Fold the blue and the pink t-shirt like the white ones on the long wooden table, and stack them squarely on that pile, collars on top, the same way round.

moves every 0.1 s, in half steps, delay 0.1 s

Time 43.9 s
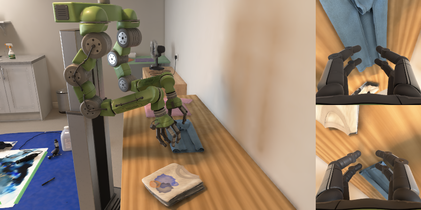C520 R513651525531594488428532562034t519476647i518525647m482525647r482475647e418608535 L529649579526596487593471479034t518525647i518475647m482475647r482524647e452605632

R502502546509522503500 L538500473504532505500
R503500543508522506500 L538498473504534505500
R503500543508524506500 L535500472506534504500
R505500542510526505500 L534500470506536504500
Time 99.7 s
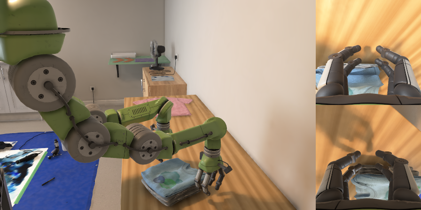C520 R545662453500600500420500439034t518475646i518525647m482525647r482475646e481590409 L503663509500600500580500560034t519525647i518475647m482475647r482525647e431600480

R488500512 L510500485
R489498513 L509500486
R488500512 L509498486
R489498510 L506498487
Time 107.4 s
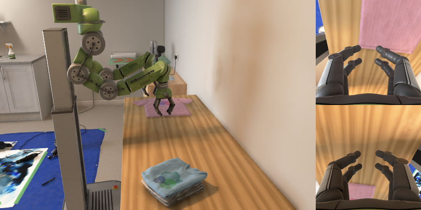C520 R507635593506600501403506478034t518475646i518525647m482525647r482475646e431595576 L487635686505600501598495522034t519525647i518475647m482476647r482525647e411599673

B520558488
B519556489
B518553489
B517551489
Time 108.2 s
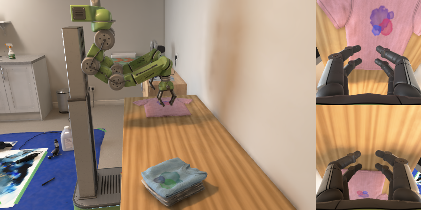C520 R512635628506600501401506484034t518475646i518525647m482525647r482475646e434595617 L497635721505600501599495516034t519525647i518475647m482476647r482525647e420599714

B510532493
B509528494
B508525495
B506520496
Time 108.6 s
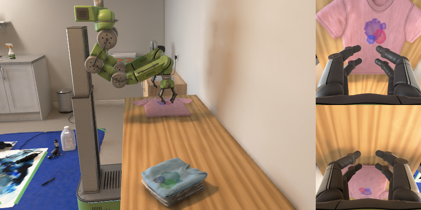C520 R513635638506600501401506486034t518475646i518525647m482525647r482475646e436595629 L500635732505600501599495514034t519525647i518475647m482476647r482525647e425599727

B505516497
B504511498
B503507499
hold
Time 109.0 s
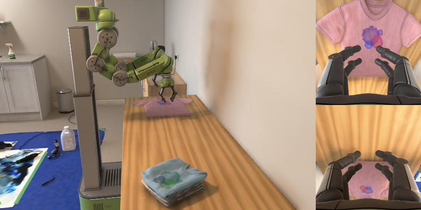C520 R514635645506600500401506487034t518475646i518525647m482525647r482475646e438596634 L502635739505600500599495513034t519525647i518475647m482476647r482525647e427599732

hold
hold
hold
hold
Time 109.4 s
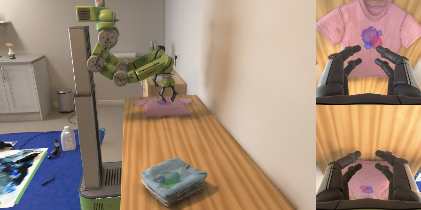C520 R514635644506600501401506487034t518475646i518525647m482525647r482475646e438596634 L502635738505600501599495513034t519525647i518475647m482476647r482525647e427599732

hold
R504502524 L507504520
R511506547500500502500 L515508539
R516512561 L521514552500500502500
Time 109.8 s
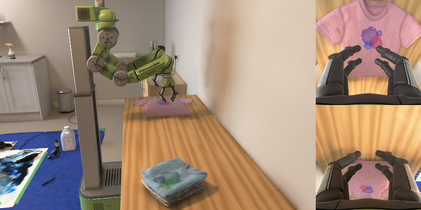C520 R516636649505600501401505487034t518475646i518525647m482525647r482475646e440596635 L504636742505600501599495513034t519525647i518475647m482476647r482525647e429599733

R518516565500502502500 L524518554
R519520567 L526522556500502502500
R521522568500500502500 L526524556500502502500
R522528564 L526528554
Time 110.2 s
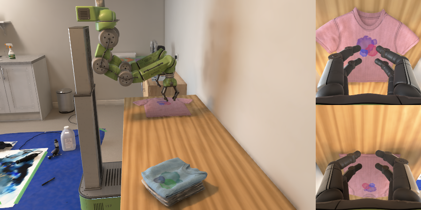C520 R520640661504600500401504488034t518475646i518525647m482525647r482475646e447597640 L509640752503600500599497512034t519525647i518475647m482476647r482525647e436599736

R524530558502502502500 L529532550
R527534550502502502500 L531536544502500502500
R529538544 L531538538
R530540536500500502500 L532538528500502502500
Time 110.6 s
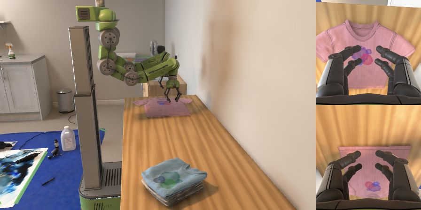C520 R525647672501600500401501488034t518475646i518525647m482525647r482475646e455598645 L515647762501600500599499512034t519525647i518475647m482476647r482525647e443600740

R530540526 L533540520
R531542516 L531540512
R530544508 L530542508
R528544504 L528542504
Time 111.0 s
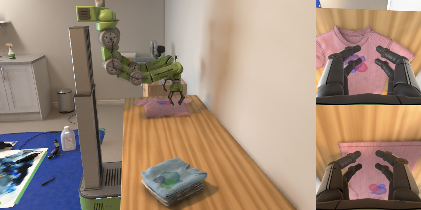C520 R532656678500600499401500488034t518475646i518525647m482525647r482475646e461598649 L522656767500600499599500511034t519525647i518475647m482476647r482525647e450600743

R526544502502502500500 L526542502
R524544500 L522542500
R520540499 L518536499
R510524499 L508522499500500500500
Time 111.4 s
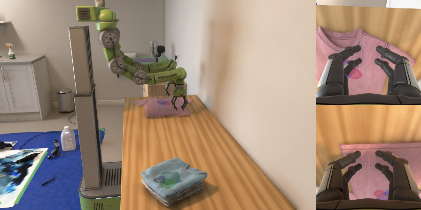C520 R538665679499600500401499489034t518475646i518525647m482525647r482475646e467598650 L528666767500600500599500511034t519525647i518475647m482476647r482525647e455600744

R502506498 L500506498
hold
hold
hold
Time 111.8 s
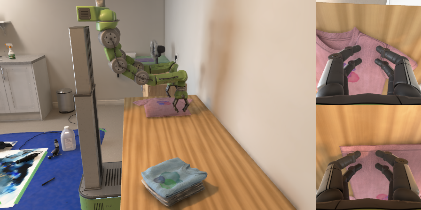C520 R539667679499600500401499489034t518475646i518525647m482525647r482475646e467598650 L529667767500600499599500511034t519525647i518475647m482476647r482525647e455600744

hold
hold
R500500498 L498498498
hold
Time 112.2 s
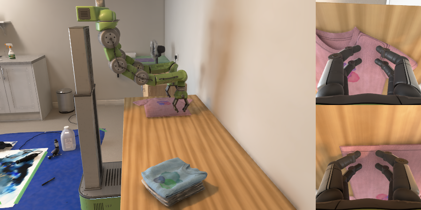C520 R539667679500600500401500489034t518475646i518525647m482525647r482475646e467598650 L529667767500600499599500511034t519525647i518475647m482476647r482525647e455600744

hold
hold
R496504498 L498502500
R496510498 L498508500
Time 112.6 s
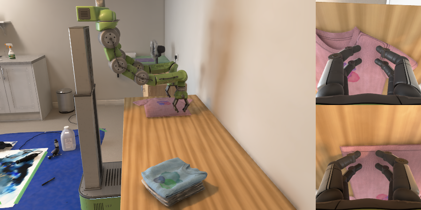C520 R539668678500600500401500489034t518475646i518525647m482525647r482475646e467598650 L529668767500600499599500511034t519525647i518475647m482476647r482525647e455600744

R498512496 L498512500
R498512496 L498514500
R496512498 L498514500
R496514498 L498512500
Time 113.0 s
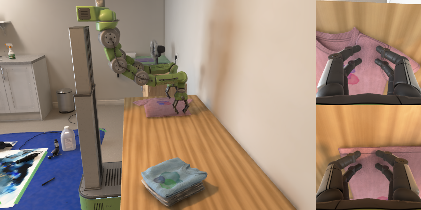C520 R539671678499600500401499489034t518475646i518525647m482525647r482475646e467599650 L529671767500600499599500511034t519525647i518475647m482476647r482525647e455600744

R498512498 L498512500
R496512496 L498510500
L498506500
Li500501500
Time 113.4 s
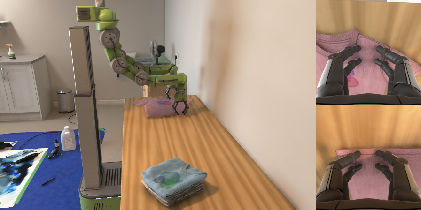C520 R539672678500600500401500489034t518475646i518524647m482525646r482475646e467599650 L529672768500600499599500511034t519525647i518475647m482476647r482525647e456600745

R498506498 Lm500499500
hold
hold
Rt500502500i500497500m500497500r500502500 Lt500497500i500504500m500503500r500497500
Rt500504500i500495500m500495500r500504500 Lt500495500i500506500m500505500r500495500
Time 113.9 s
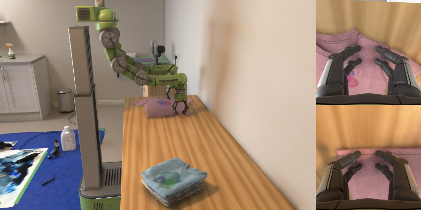C520 R539672678500600500401500489033t518476646i518525647m482525646r482476646e468599650 L529672768500600500599500511033t519525647i518475647m482476646r482524647e456600745

Rt500504500 Lt500495500
Rt500504500i500495500m500495500r500504500 Lt500495500i500505500m500505500r500495500
Rt500504500i500495500m500495500r500504500 Lt500495500i500505500m500505500r500495500
Rt500504500i500495500r500504500 Lt500495500i500505500m500505500r500495500
